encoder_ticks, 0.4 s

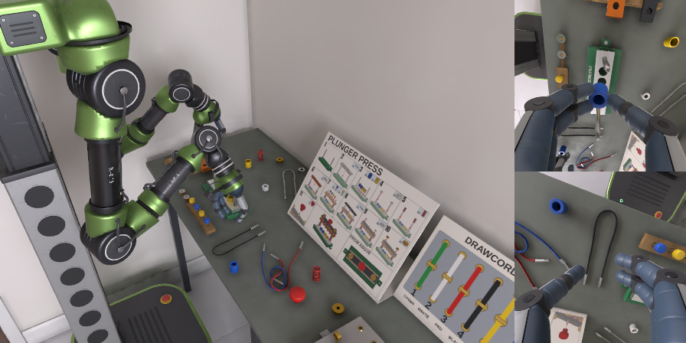R joints -16 -20 138 -41 -107 -115, 328 -223 898, -1 1 -100, -40 91 1, 35, tips 0 -27 146, 12 26 147, -12 26 147. L joints -37 -1 136 -24 -100 -154, 394 44 979, 1 0 -100, 100 2 1, 14, tips 0 16 145, 12 -15 146, -12 -15 146. Torso joints 619. Base. Camera -43 -1072 1679, 39 72 -57, 87 -50 -4
1871,1824,3616,1581,835,743,35,0,-27,146,12,26,147,-12,26,147,1631,2036,3600,1775,907,292,14,0,16,145,12,-15,146,-12,-15,146,619,0,0,2048

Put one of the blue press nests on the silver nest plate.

1996,1788,3582,1566,824,866,35,0,-27,146,12,26,147,-12,26,147,1605,1951,3504,1775,1064,377,0,0,8,141,12,-7,143,-12,-7,143,618,0,0,2048
